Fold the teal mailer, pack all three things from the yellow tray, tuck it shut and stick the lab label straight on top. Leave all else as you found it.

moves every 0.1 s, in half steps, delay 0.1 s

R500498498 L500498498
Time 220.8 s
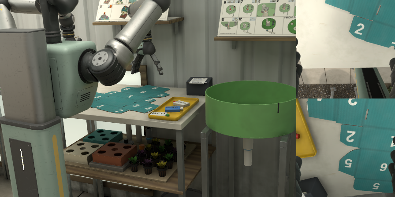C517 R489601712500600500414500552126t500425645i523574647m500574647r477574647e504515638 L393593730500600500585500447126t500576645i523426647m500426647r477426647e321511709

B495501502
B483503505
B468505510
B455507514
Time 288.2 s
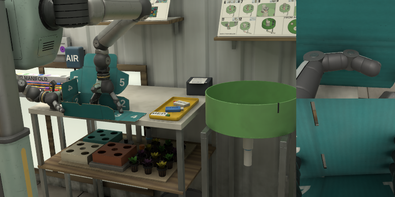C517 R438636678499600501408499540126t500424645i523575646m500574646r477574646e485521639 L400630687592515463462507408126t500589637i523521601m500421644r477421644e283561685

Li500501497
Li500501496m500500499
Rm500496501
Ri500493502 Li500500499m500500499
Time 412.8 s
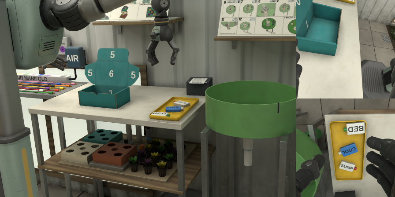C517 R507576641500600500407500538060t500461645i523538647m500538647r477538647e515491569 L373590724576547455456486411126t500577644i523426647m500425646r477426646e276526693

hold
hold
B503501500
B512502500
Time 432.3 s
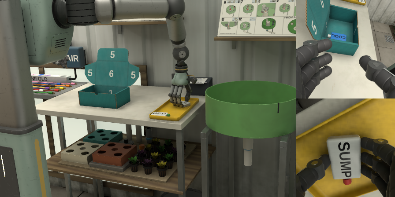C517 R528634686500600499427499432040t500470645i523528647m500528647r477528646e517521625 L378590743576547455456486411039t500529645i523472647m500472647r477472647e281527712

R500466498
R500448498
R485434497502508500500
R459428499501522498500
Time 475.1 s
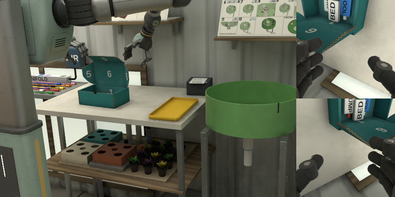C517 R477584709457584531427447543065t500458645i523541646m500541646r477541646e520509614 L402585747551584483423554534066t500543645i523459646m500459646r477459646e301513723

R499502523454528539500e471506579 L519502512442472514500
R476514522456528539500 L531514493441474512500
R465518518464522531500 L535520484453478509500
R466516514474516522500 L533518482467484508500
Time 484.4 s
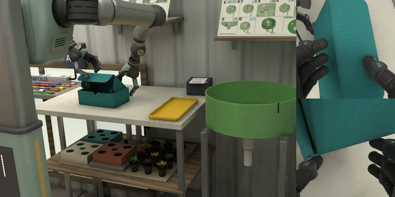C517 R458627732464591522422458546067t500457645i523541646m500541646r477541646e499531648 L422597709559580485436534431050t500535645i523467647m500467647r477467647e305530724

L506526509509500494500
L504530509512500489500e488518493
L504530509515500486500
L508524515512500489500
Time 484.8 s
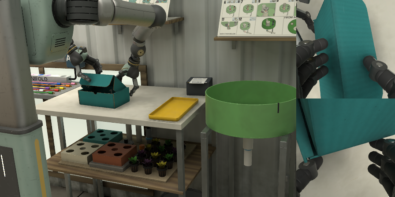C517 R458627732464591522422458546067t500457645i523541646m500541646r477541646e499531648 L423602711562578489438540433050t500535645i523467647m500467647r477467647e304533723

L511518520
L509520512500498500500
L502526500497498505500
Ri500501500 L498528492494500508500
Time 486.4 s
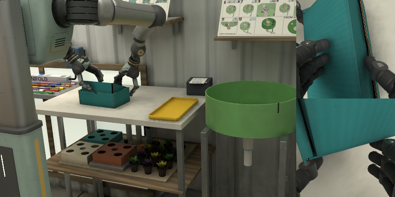C517 R458627732464591522422458547067t500457645i523541647m500541646r477541646e499531648 L424613712561578489438539432049t500536645i523470646m500469646r477460647e306538722

Ri500502500 L504504499481500517500
L502506500474500520500r500507500
L501510498470500523500e559486517
L501514496472500523500m500501500
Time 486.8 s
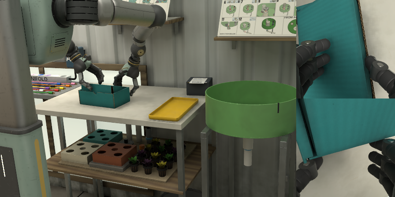C517 R458627732464591522422458547067t500457645i523541647m500541646r477541646e499531648 L424613712554582480434525429049t500536645i523470646m500470646r477460646e312537724

Ri500502499 L501514498476500522500t500492499
L501512496479500517500t500500501i500497501m500497501
L499510494t500503501r500507501
L496514491493500506500r500507500
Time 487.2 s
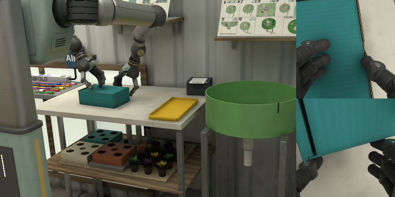C517 R458627732464591521422458546067t500457645i523542646m500541646r477541646e499531648 L425615713542585467432506427044t500531644i523469646m500470646r477462646e322535726

R500498498 Li500499500m500499500r500507501
Lr500508501
Lr500509501
Ri500499500 L500500498500500500500r500509501
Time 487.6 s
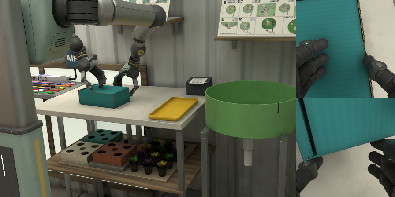C517 R458627732464591522422458546067t500457645i523543646m500541646r477541646e499531648 L425615713542585467432505426049t500535645i523467647m500467647r477464646e322535726

Lr500510501
hold
hold
hold
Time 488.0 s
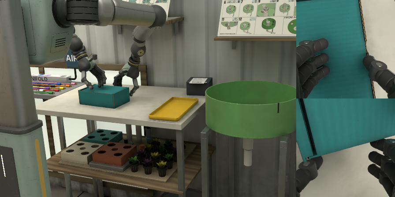C517 R458627732464591522422458546067t500457645i523542646m500541646r477541646e499531648 L425615713542585468432506427049t500535645i523467647m500467647r477469647e322535726

L495508489493500504500r500503500
L492516483489500507500
L490516484r500502500
L492516485493500506500
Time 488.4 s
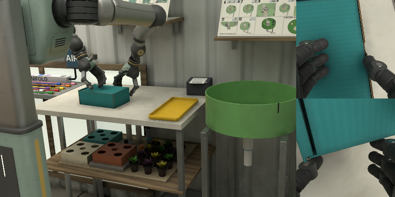C517 R458627732464591522422458546067t500457645i523542646m500541646r477541646e499531648 L425615713541585466433504426049t500535645i523467647m500467647r477466646e323535726

hold
hold
R502488501t500502499i500498500m500498500r500498500 L493506489t500498500i500502500m500502500r500504501
R505472505t500505499i500495500m500495500r500495500 L491492490t500494500i500505500m500505500r500505501
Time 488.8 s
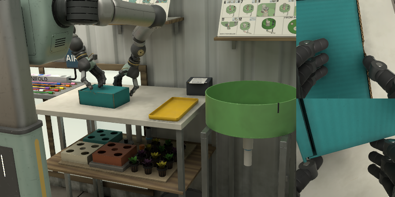C517 R458627732464591521422458546066t500457645i523542646m500541646r477541646e499531648 L425615712541585467433503426049t500535645i523467647m500467647r477466646e323535726

R509450504t500508500i500491500m500491500r500491500 L487468497497504503500i500505500m500505500r500509500
R514434497t500510500i500489500m500489500r500489500 L481442508500510502500t500494500i500505500m500505500r500506500
R528418477t500512500i500489500m500489500r500489500 L470442521509528504500t500494500i500505500m500506500r500506500
R547412454500502500500t500512500i500489500m500490500r500490500 L462454529517544504500t500498500i500501500m500501500r500501500
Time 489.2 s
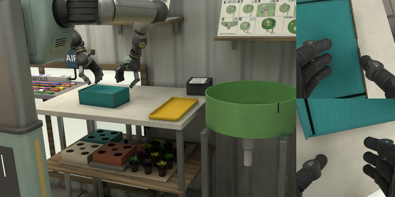C517 R461616732464591522422458546049t500465645i523532646m500532647r477531646e501526647 L421607714537586464428502430038t500529645i523473647m500473647r477473647e321531727

R565424442499506504500t500507499i500497500m500497500r500497500 L465468533522552505500t500493498i500504499m500504499r500504499e531440509
R574446440499514506500t500500501e551472429 L466480532524554507500t500498500i500502500m500502500r500502500
R567466452501534514500t500501500i500498500m500497500r500498500 L470486532524554507500t500496499i500502500m500502500r500502500e538442505
R553478465501550520500t500505499 L470488530524554505500t500492498i500504499m500504499r500504499e531440503
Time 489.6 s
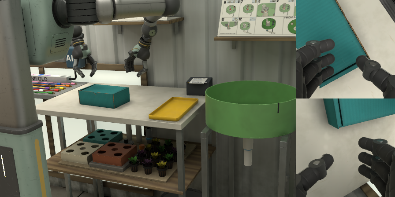C517 R476600720462588528431453556036t500472645i523527646m500526647r477526646e515519628 L412602722519593470405509469030t500524645i523476647m500477647r477476647e327516729

R541492472500556525500t500515495i500492498m500492498r500493498 L468490528524554505500t500501500i500501500m500501500r500501500e525450500
R532490478502558524500t500502500i500498500m500499500r500499500 L466490530526554504500e522456497
R528496479503558524500t500503500i500498500m500498500r500498500 L466496529524554505500t500504501e523450495
R527492482503558524500t500495502i500501501m500502501r500501501 L468494528524554505500m500499500e519450494
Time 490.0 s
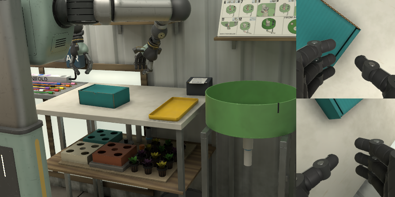C517 R484599716462582543465445576024t500480643i523522646m500521646r477522646e521523614 L406601729507598481401509505028t500523644i523477646m500478646r477477646e330508728

R530494479504558526500r500501501 L466496529524552505500e509460494
R536498477508556525500 L468498528524550505500e503474495
R549498472511554522500 L474498522517538504500
R564500467517552519500 L481498515511524504500
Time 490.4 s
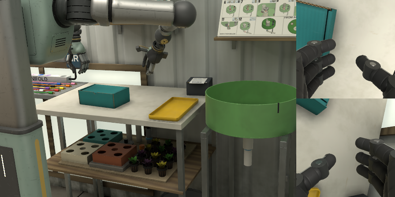C517 R492598711470573561510439578028t500476644i523523646m500522647r477523647e523527596 L399600736500600496410501543029t500524645i523477646m500477646r477477647e332499727

R582508471525546502500 L489498507506512501500
R590514479532540480500
R588520490534538468500 L498500499500500500500
R580524500532538462500
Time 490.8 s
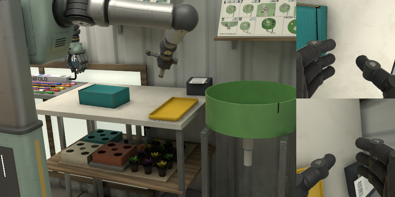C517 R511600706496559580531424557029t500476645i523523646m500523647r477523647e523529578 L398600737499600500413499550029t500524645i523477646m500477646r477477647e331497727

R577528505531538458500
R571526504527534457500e493550532
R554522502519526467500
R535512502513518476500
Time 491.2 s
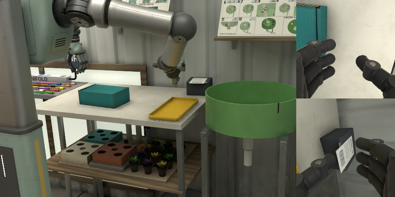C517 R530605707535536587517407532029t500476645i523523646m500523647r477523647e521539580 L398600737499600500413499550029t500524645i523477646m500477646r477477647e331497727

R515506501507510486500
hold
hold
R496498501
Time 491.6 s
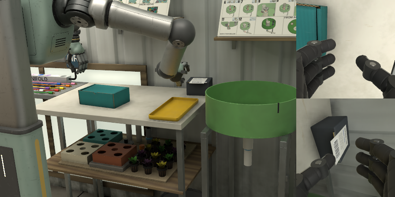C517 R532606707541531586513405529029t500476645i523523646m500523647r477523647e520541582 L398600737499600500413499550029t500524645i523477646m500477646r477477647e331497727

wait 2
R496498501
R494496501 L496500501
hold
R496498501
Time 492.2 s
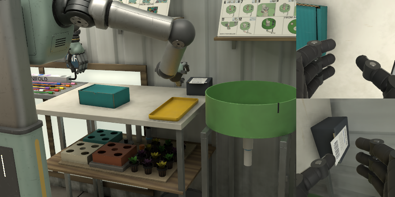C517 R532606707541531586512405529029t500476645i523523646m500523647r477523647e520542582 L398600737499600500413499550029t500524645i523477646m500477646r477477647e331498727

hold
R498498499
R501500498502500500500
R507508496504500499500
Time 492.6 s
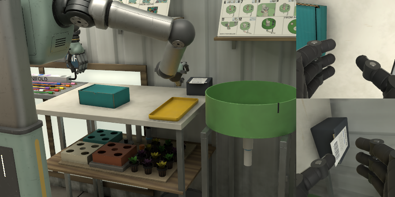C517 R532606707541531586512405528029t500476645i523523646m500523647r477523647e520542582 L397600737499600500413499550029t500524645i523477646m500477646r477477647e331498727

R516520498506500499500
R529532501507498496500
R538542505509498496500
R542546513509500496500
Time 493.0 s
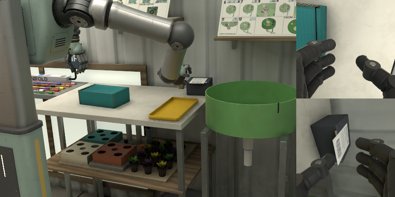C517 R536611707540527587511404525029t500476645i523523646m500523647r477523647e519545584 L397600737499600500413499550029t500524645i523477646m500477646r477477647e331498727

R539540520508500498500
R533530527506500499500
R528520531e488522544
R520508532501500498500
